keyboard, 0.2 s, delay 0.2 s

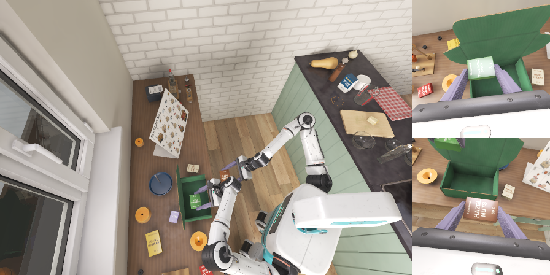R 119 1116 372, -65 76 -11, -15 1 99, 84. L -40 1072 227, -64 76 -11, -16 0 99, 70. Base. Camera 1306, 0 87 50, 100 0 0

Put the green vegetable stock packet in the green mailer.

R> a1 f8 w39 x2 L> f37 w2 x2
